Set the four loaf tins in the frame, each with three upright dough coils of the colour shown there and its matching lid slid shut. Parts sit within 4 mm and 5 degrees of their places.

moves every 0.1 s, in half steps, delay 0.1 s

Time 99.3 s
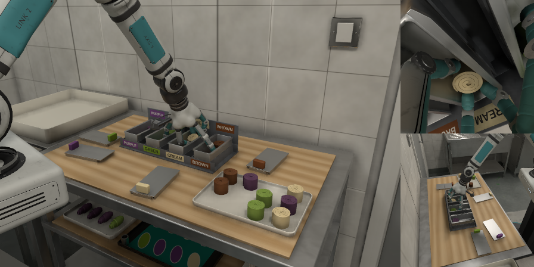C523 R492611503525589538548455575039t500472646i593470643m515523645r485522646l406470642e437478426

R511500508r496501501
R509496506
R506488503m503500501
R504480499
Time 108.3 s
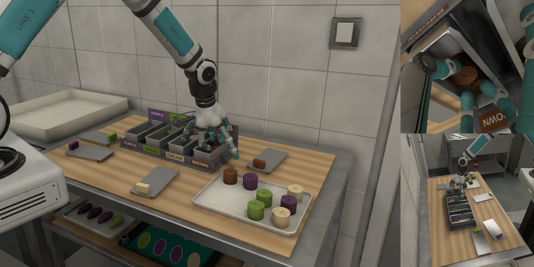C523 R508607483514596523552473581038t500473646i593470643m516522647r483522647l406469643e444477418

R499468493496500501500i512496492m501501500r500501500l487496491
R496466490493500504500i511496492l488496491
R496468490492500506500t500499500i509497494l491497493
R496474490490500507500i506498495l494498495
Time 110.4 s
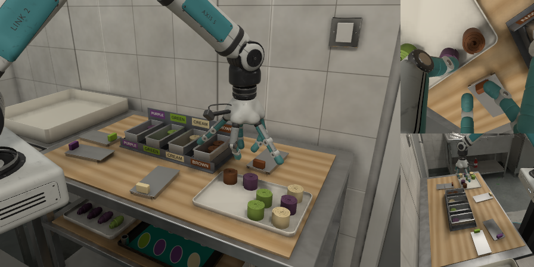C523 R529597443500600502554498584047t500469646i613463629m518526647r482526647l387463629e454479405

R517508480
R508504494
hold
hold
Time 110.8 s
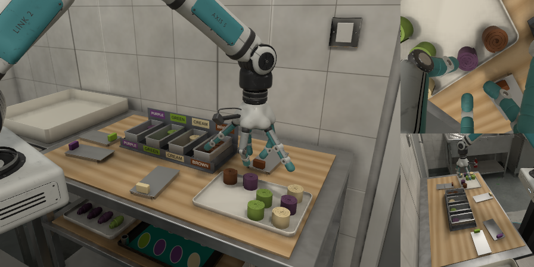C523 R531598440500600500554500584047t500469646i613463629m518526647r482526647l387463629e455479405

R503528500
R503554500
R503564500
R503554500t500501500m499498500r501499500
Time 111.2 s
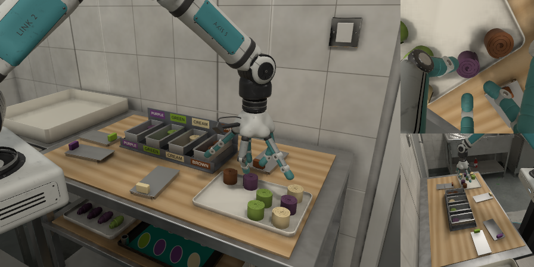C523 R531607440500600500554500584047t500469646i613463629m518526647r482526647l387463629e458483406

R503542500t500504500m497496500r503496500
R503530500m497496500
R503516500t500504500m497496500r503496500
Rt500504500m497496500r503496500
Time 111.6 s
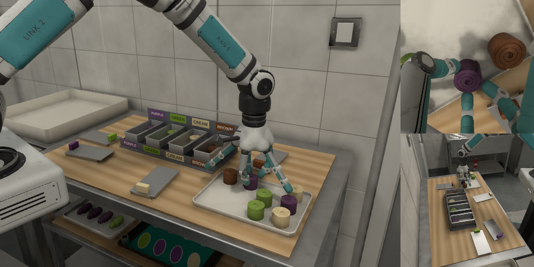C523 R531613440500600500554500584038t500473646i613463629m516522647r484522647l387463629e461486407

Rt500504500m499498500r503496500
Rt500501500r501499500
Rt500503498i499501501m497496498r502497498l502501502
Rt500505497i496502504m496495497r503496497l505502505
R503500500i494502506l507502506
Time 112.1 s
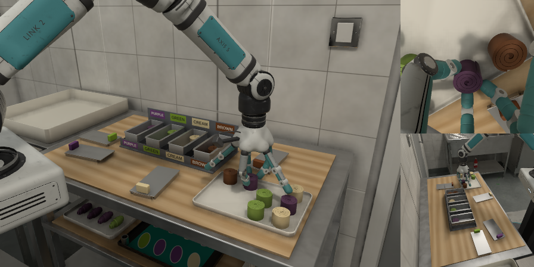C523 R531613440500600500554500584034t500474646i611464631m515521647r486520646l389464631e461486407

R503480500t500506498i494502505m497495498r503496498l507502506
R504456501i494502505l506502505
R501430504i494502505l506502504
R493414510501500499500
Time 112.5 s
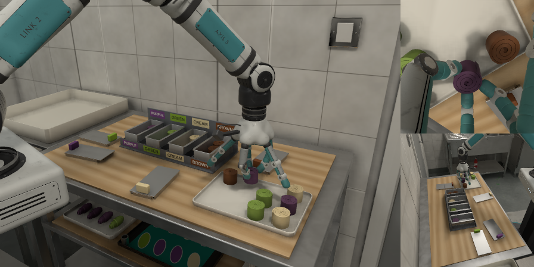C523 R530601441500600501554499584032t500475646i603467638m514520647r486519646l398467638e457482406

R473414527503500497500
R454426544506500497500i499500500l505502503
R436452560506500497500l506502504
R427474569506500497500
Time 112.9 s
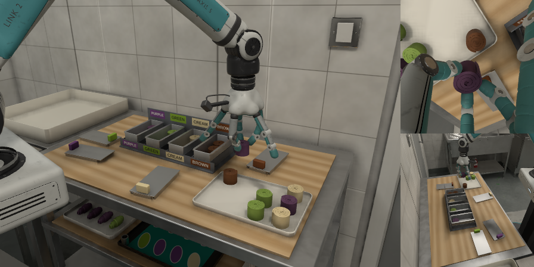C523 R521588449503600504554495584032t500476646i599468641m514519646r486519646l402468641e445472405

R422492574504500499500l504501502
R422498574507500499500
R422502574507500499500
R422502574506500497500
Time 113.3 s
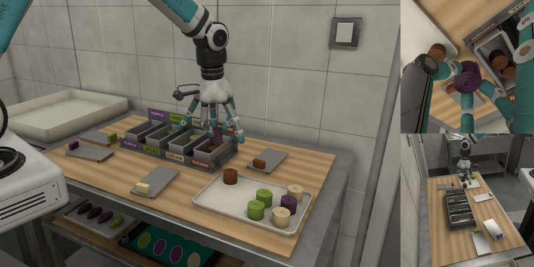C523 R502587468506599508554490583031t500476646i597468642m514519646r486519646l406469643e436468408

R422502574506500497500
R420502573507500499500
R420502573507500499500
R422502574506500497500
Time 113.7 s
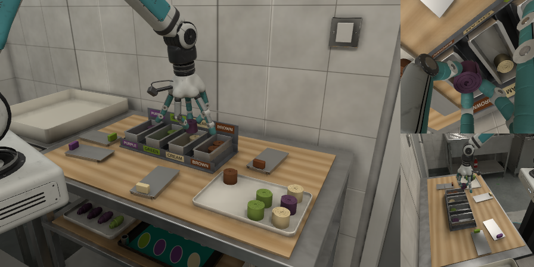C523 R486587482508599512554486583031t500476646i597468642m514519646r486519646l406469643e428466411

R422502574506500497500
R422500574507500499500
R423500573507498499500
R423502573507498499500
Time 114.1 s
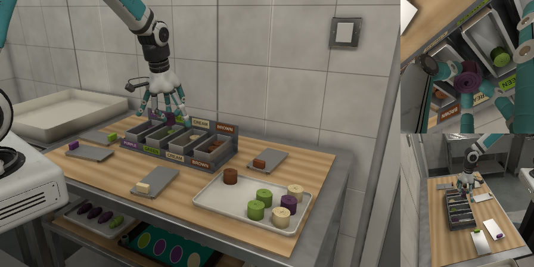C523 R469587498511598516554481582031t500476646i597468642m514519646r486519646l406469643e422466416

R422506574506500497500
R422514572506500497500
R427528569507500499500
R437548561507500499500
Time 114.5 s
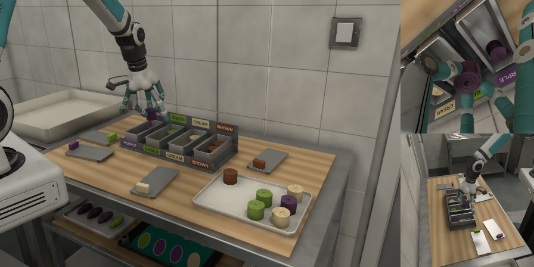C523 R452590514513597520553476581031t500476646i597468642m514519646r486519646l406469643e416469424

R464568543506500497500
R489578523
R504568510
R506548506
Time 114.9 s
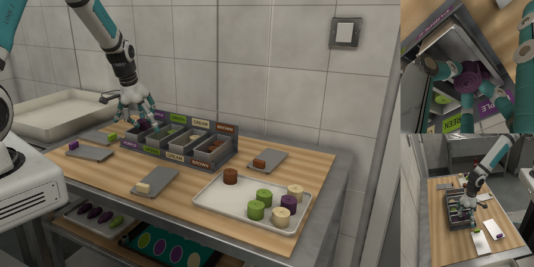C523 R447604521515597522553474581031t500476646i597468642m514519646r486519646l406469643e417476434

R506524503
hold
hold
hold
hold
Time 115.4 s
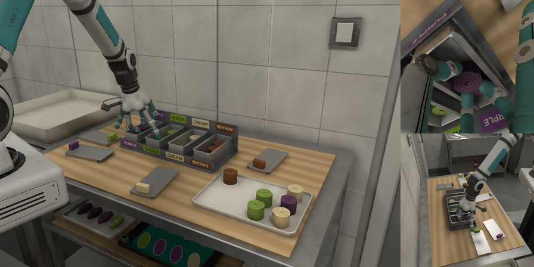C523 R447607521515596522553473581031t500476646i597468642m514519646r486519646l406469643e417477435

R506506500
R506510500
R504510501
R504506501t500503499i504499497m498498499r501498500
Rt500501500i501500499m499499500r500499500
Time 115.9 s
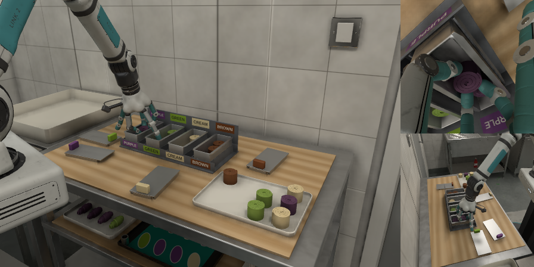C523 R448609521515596522553474581031t500476646i597468642m514519646r486519646l406469643e418478436

Rt500499500i501500500m501500500r500500499
Rm501501500r500501500
Rr499501500
Rt500499500m501501500r499501500
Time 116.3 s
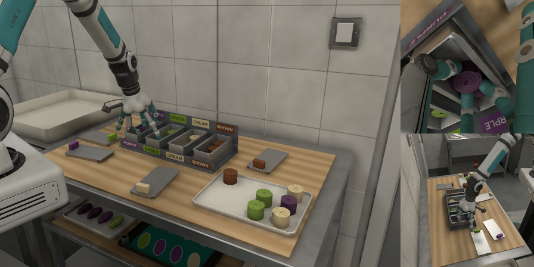C523 R448609521515596522553473581034t500474646i597469642m515520647r486520646l406469643e418478436

Rt500498500i502499499m501502500r498502500l498499499
Rr498502500
Rr498502500
R504500501
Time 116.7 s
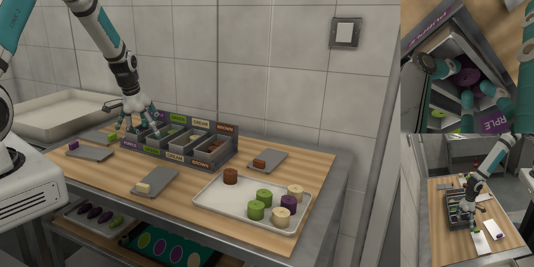C523 R448609521515596522553473581037t500473646i598468641m516522647r485521646l405469642e418478436

R506498503r498502501
R506494503
R504488501m501501500r498502501
R503480500r499501500
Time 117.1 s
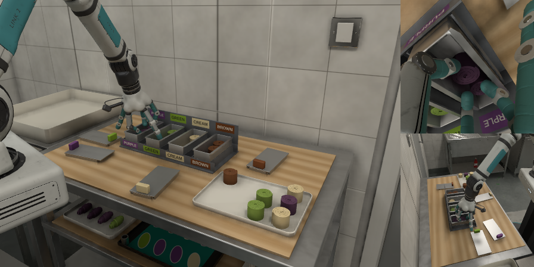C523 R448607522515596522553473581039t500472646i598468642m516522647r483523646l405469642e418478436

R501474499t500499500i507498495m501501500l491497494
R499468493497500503500i508497494l487496491
R496464490493500504500t500499500i512496490l487496491
R496466490492500506500t500499500i508497493m500501500l491497493
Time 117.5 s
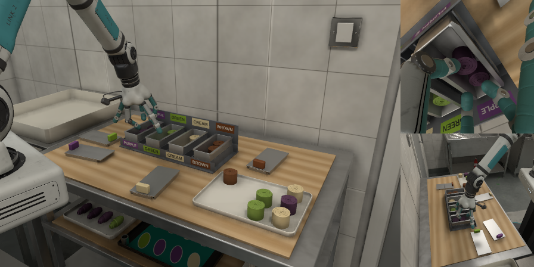C523 R447600521513597520553476581041t500472646i604466637m517523647r483523646l393465634e417475432

R497472492492500506500i507498494l495499495
R500486494493500504500i507498494
Ri507498494l497499497
Ri504499496l498499498
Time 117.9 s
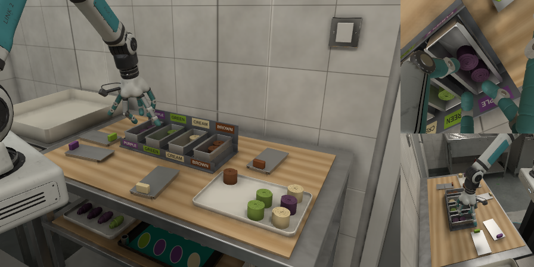C523 R446596519511598516554481582042t500471646i612464630m517524647r483523646l391465633e416474431

hold
R504502496t500498500m501501500r499502500l496499496
R515502481i503499497l496499496
R531500466499500501500m501501500r499502500
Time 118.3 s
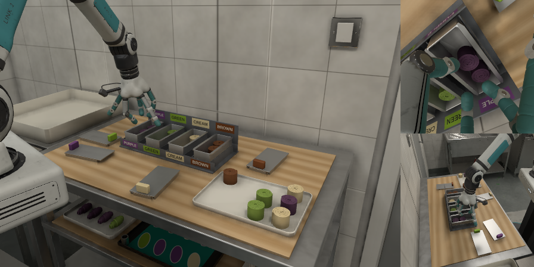C523 R447597518511598515554481582044t500469646i610464632m517524647r482524646l391464632e417473430

R546500447m501501500l497499498
R557500430497500503500
R563500419497500503500l497499497
R567502414496500504500
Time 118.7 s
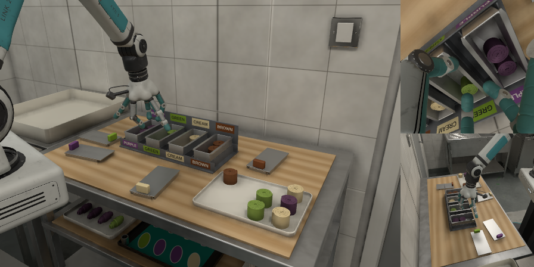C523 R458596504509599514554483583046t500469646i611464630m518525647r482525646l388464630e420470423

R568502413494500503500
R570502414
R570502414496500501500
R568502413494500503500
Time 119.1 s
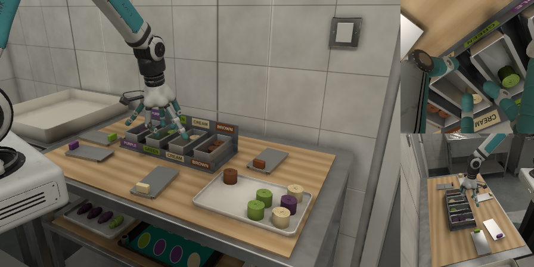C523 R474596483507599511554487583046t500469646i612464630m518525647r482525646l387463629e425467415

R568502413
R568502413496500501500
R568502413494500503500
R570502414
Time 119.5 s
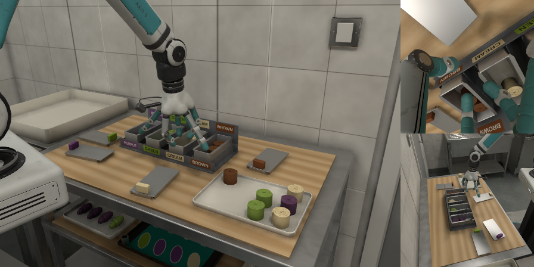C523 R486596466505599509554490584046t500469646i612464630m518525647r482525646l387463629e430466408

R570502414496500501500
R568502413494500503500
R568502413
R570502414494500500500
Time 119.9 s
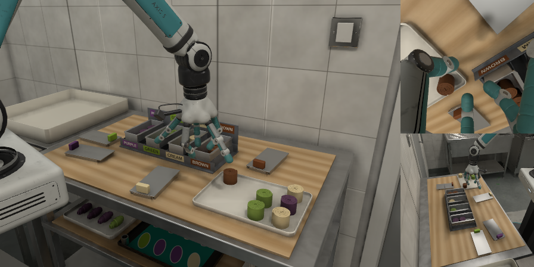C523 R500596447503600507554493584046t500469646i612464630m518525647r482525646l387463629e436466402

R567502414493500501500
R568502416
R570502414496502501500
R568502413496502501500
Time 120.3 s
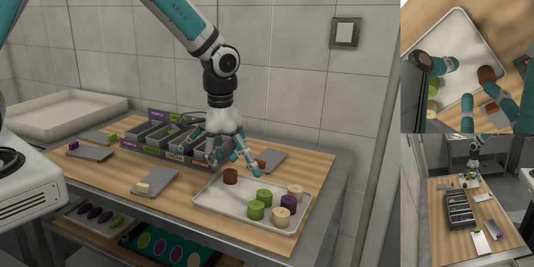C523 R514596428502600503554496584046t500469646i612464630m518525647r482525646l387463629e442468397

R566504416494500503500
R563506422
R552510436496500501500
R538512453
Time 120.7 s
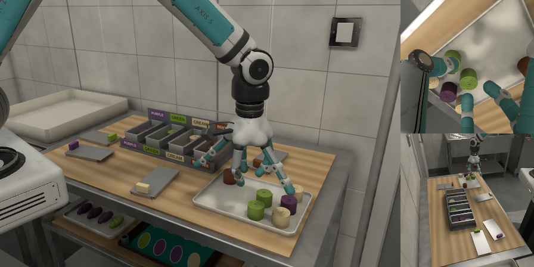C523 R526597412500600501554499584046t500469646i612464630m518525647r482525646l387463629e450472392

R522508477
R510504493
hold
hold
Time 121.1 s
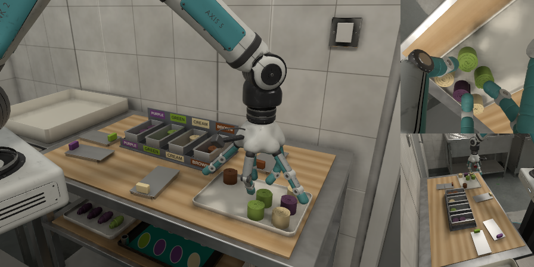C523 R529598408500600500554500584046t500469646i612464630m518525647r482525646l387463629e452473391

R504528501
R506554503
R506562503
R504554501t500501500i501499499m499498500r500499500
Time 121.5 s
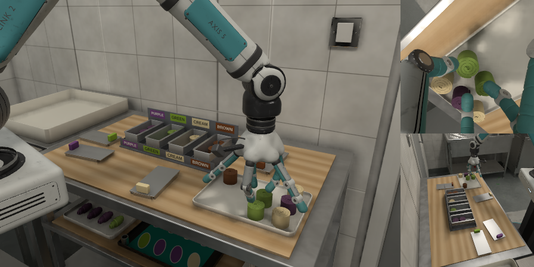C523 R529606409500600500554500584046t500469646i612464630m518525647r482525646l387463629e456477392

R503544500t500505500m497495500r502496500
R501532499
Rt500505500i501500499m496495500r503497500
R503506500t500505500m496495499r503497500
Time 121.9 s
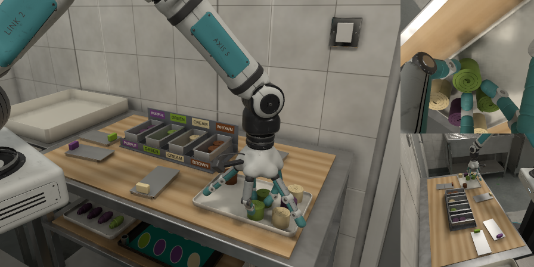C523 R529613409500600500554500584037t500474647i612463630m516521647r484522646l387463629e459480393

Rt500499500m499499499r503497500
Rt500499500m500500499r501498500
Rt500505498i501500499m497496498r501498499l501500501
Rt500508497i498501502m496495498l505502505
R503500500t500506498i497501503l506502505
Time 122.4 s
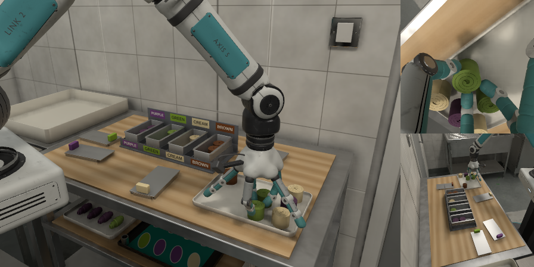C523 R529613409500600500554500584035t500475647i610464632m515520647r485521647l388464630e459480393

R503482500i497501503m497496499r502498499
R503458500t500504499i497501502l504501503
R500430503m498495498l506502504
R494414511501500499500
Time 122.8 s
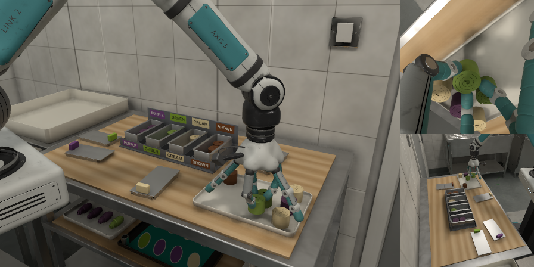C523 R529604409500600500554500584034t500476647i604466637m514520647r485521647l395466636e455476392

R481414534504500499500i502499499l505502504
R467428557506500497500
R454452575506500497500i502499498r502497498l503501502
R447474585506500497500t500506497i499500500m497495498r503496498l503501502
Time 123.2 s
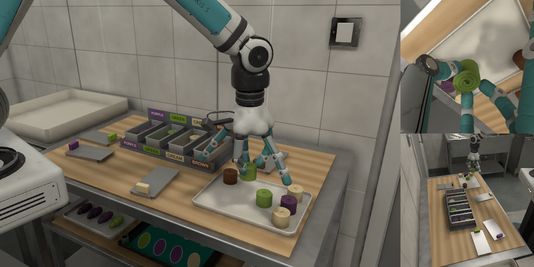C523 R522588420503600504554495584033t500476647i605466636m514519647r485520646l400468639e442467393

R443492590507500499500i496501503l503501502
R442500591507500499500i494502504l504501502
R443502593506500497500t500505498r502497499l503501501
R443502593506500497500t500504498i497501502m497496498r502498499
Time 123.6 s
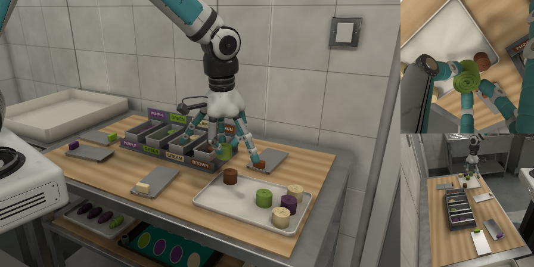C523 R509587440506600507554491583031t500477646i599468640m514519647r486520646l405469642e434464397

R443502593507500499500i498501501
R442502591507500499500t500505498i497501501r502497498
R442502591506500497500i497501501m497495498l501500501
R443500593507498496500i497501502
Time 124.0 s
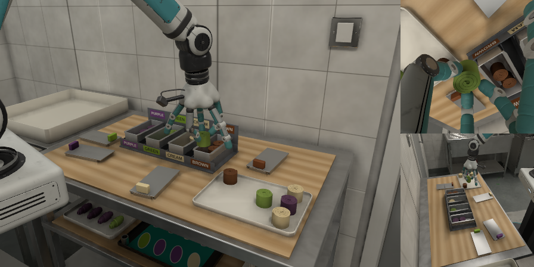C523 R496587460508599511554486583031t500477646i596469641m514519647r486519646l405469642e429464402

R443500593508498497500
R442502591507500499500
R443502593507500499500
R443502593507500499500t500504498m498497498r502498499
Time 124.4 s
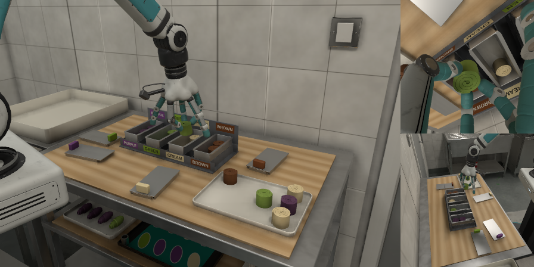C523 R483587480511598516553481582031t500477646i594469643m514519647r486519645l406469643e425464408

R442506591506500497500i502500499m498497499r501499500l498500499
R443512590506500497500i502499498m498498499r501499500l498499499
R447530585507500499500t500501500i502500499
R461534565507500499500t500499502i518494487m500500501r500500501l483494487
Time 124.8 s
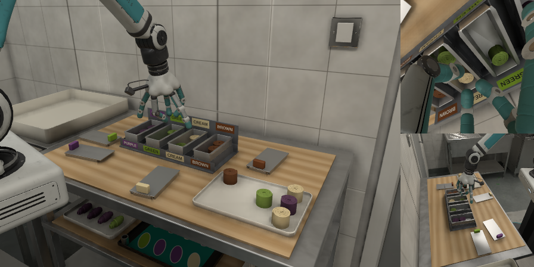C523 R471590500513597520553476581024t500481644i595469642m511515645r487518645l404469642e423467417

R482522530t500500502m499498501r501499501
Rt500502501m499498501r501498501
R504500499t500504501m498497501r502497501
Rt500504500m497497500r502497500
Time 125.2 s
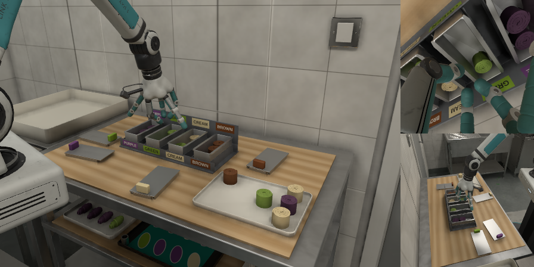C523 R468592504514597521553475581020t500483647i612463630m510513647r489516647l388463630e422468420

R503502500t500504500m497496500r503496500l499500499
Rt500505500m497495500r503496500
R503498500t500496500m503504500r499502500
R503490500t500491500m506508500r496506500
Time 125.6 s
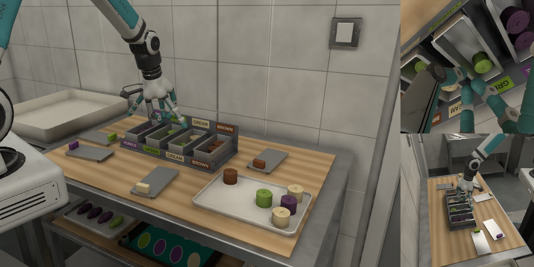C523 R468592504514597521553475581016t500484647i613463629m509512647r490514647l388463629e422468420

R503484500t500487500m508511500r494509500
R504478499t500488500m508511500r493510500
R501478501t500491500m506509500r494508500
R496486510499500501500r496505500
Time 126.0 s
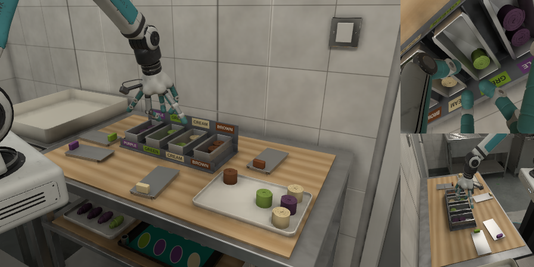C523 R468588504514597521553475581041t500471646i613463629m517523646r484523646l388463629e421467418

R493502516496500501500
R496524513494500503500m501501500
R500536508496500504500
R501538501496500504500
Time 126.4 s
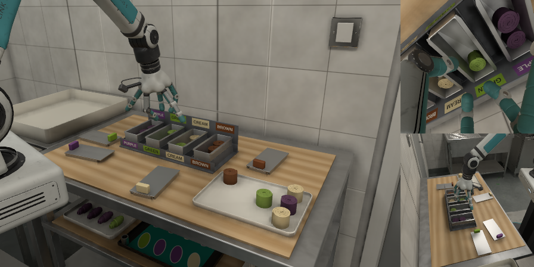C523 R466591507512598518553478582047t500469647i613463629m518525647r482525646l387463629e422469422

R503532500
R503526500499498501500
R503518500499498501500
R503510500499500501500
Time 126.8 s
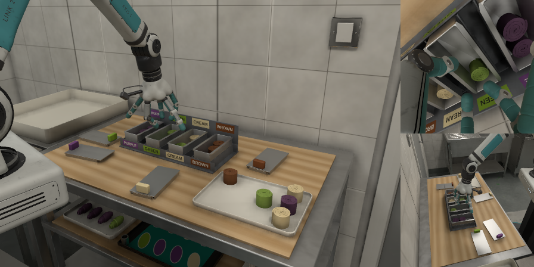C523 R466596507510598516553481583047t500469647i613463629m519525647r482526646l387463629e424472425

hold
hold
hold
R503484500
R504468501499500501500
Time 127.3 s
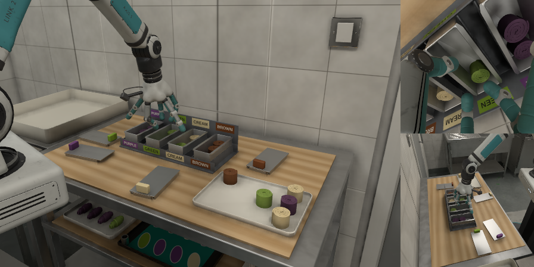C523 R466597507510598516553481582047t500469647i613463629m519525647r482526646l387463629e424471425

R509462508493500504500
R514468514485500510500
R520482525478500514500
R522494529478500514500
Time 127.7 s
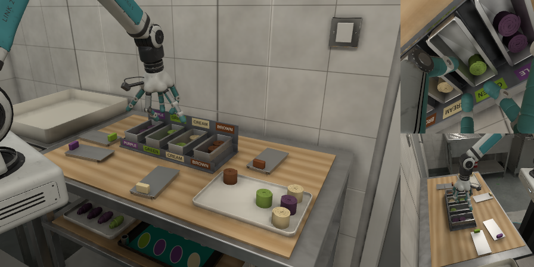C523 R467589509505599509554490584047t500469647i613463629m519525647r482526646l387463629e426474428

R514502520486500509500
hold
R503500497
R503500497500500500500
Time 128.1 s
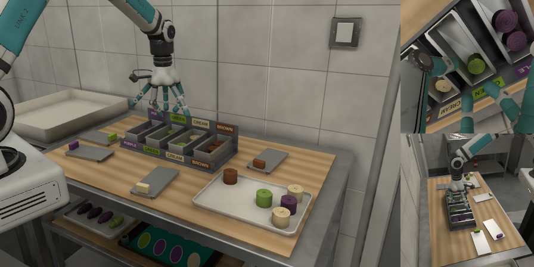C523 R469589512500600500554500584047t500469647i613463629m519525647r482526646l387463629e428478432

hold
Rt500502500m499499500r501499500
R508502494t500505500m497496500r503496500
R515502487t500508500m495493500r505493500
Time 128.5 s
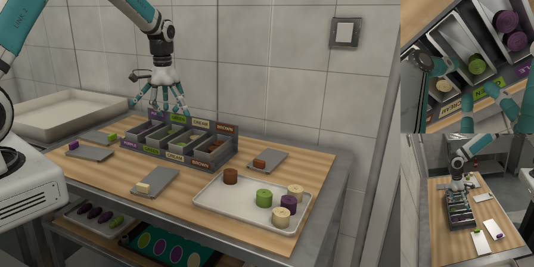C523 R470588511500600500554500584044t500471647i613463629m518524647r482524647l387463629e428478431

R521502481t500510500m494491500r506491500
R524502479503500500500t500511500m493491500r507491500
R528502474t500510500m493491500r507491500
R532500467501500499500t500503498i499500500m497497498r502497498l501500501
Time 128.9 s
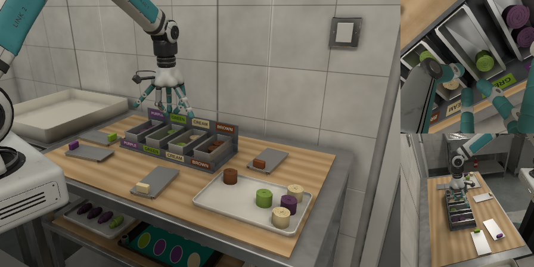C523 R474589506500600501554499584019t500484647i613463629m510515647r490515647l387463629e430476429

R536502463501500499500t500501500i500500499m499499500r501499500l499500500
R539504463503500497500t500502500i501500499m499498500r501498500
R536508463t500502499i501500500m499498499r501498499l501500501
R535510467501500499500t500501500i501500500m499499500r500499500l501500501
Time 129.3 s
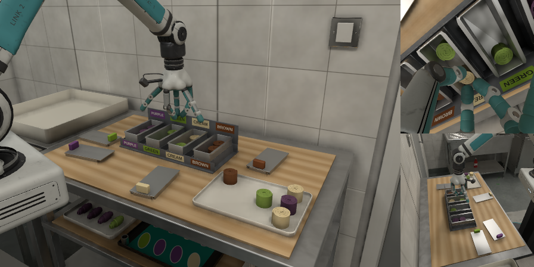C523 R481589499502600503554497584013t500486646i613463629m509512647r491512646l387463629e431474424

R528518471501500499500m500499500r500499500
R522522480t500503499i498501502m498497499r502498499l502501502
R513524487t500500501i499500500m500499500r501500500l500501500
R510522493501500499500t500501500m499499500r501499500l500500499
